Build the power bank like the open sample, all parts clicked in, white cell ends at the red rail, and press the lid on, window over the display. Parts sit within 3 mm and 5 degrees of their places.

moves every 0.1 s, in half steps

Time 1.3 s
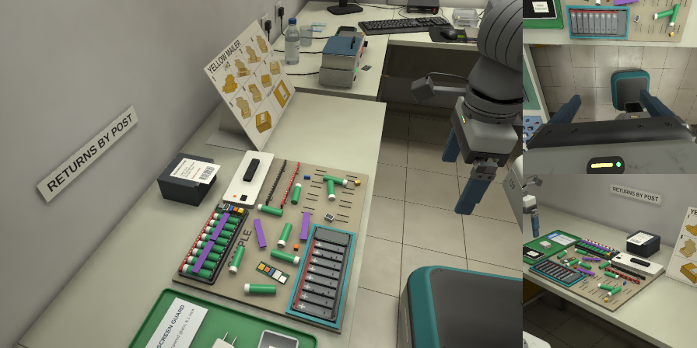C542 R571595351500600499523501597110e650495377

hold
B504500500
B514500500
B526500500
B534500500
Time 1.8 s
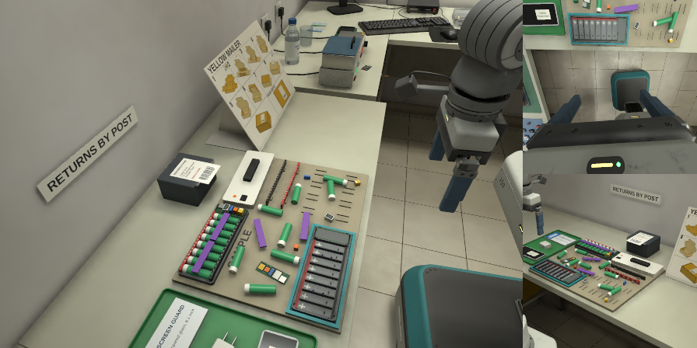C542 R564595353500600499523501597110e645495379

B537500500
B534500500
B526500500
B513500500
hold
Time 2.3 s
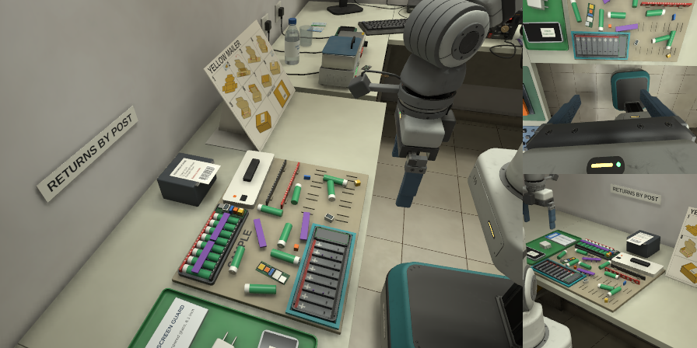C542 R551596356500600499523501597110e631495382

hold
hold
hold
hold
R493500498500502500460
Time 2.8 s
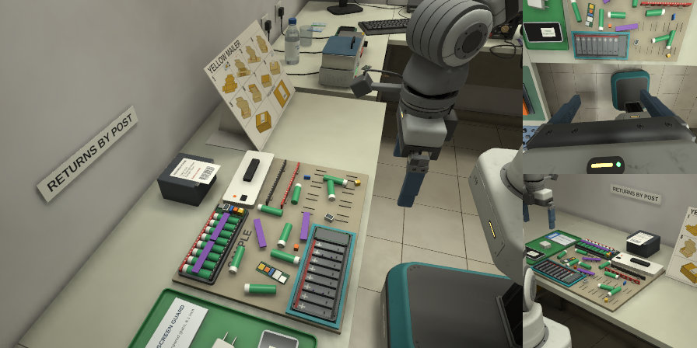C542 R551595356500600499523501597110e631495382

R479500499500504500460
R450502495500510500460
R422506492500514500460
R400518488500518500460
R391530487500520500460
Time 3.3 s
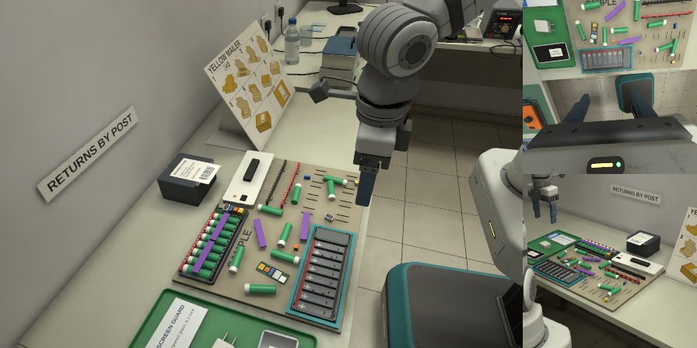C542 R534598354500600499534501594070e618499378

R391546487501522502460
R390562485501522502460
R393576486500522500465
R400586488500520500500
R420592492501514502500
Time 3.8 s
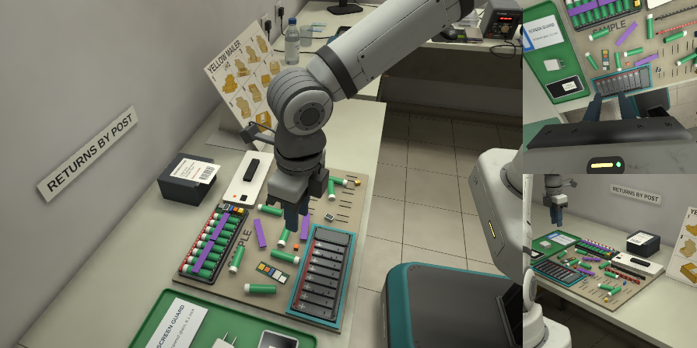C542 R506616351501600500551500586025e590514372

R443590493501510502500
R469582495501506502500
R487572498
R497556499
R500540500
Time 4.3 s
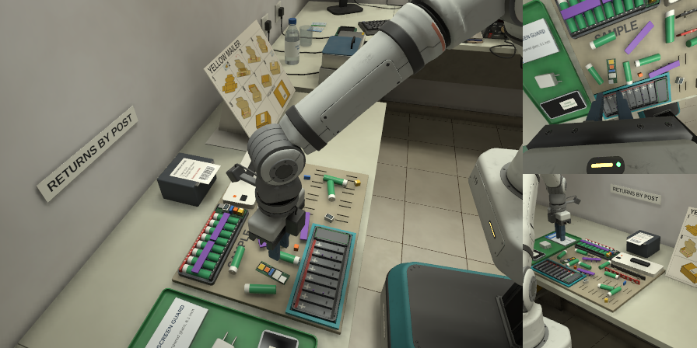C542 R501635350500600500554500584022e577526369

R500524500
R502512499
hold
hold
hold
